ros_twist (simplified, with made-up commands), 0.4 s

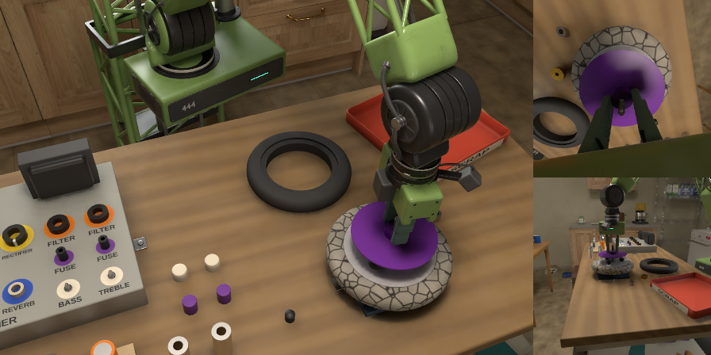R 806 -47 104, 0 0 -100, 89 -45 0, 30. Base. Camera 1107 -507 769, -55 40 -73, 58 81 0

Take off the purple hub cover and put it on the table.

twist: {linear: {x: 0.001, y: 0.056, z: 0.133}, angular: {x: 0.00, y: 0.00, z: -0.09}}
gripper: {position: 0.000}
cmd_vel: {linear: {x: 0.000, y: 0.000}, angular: {z: 0.000}}
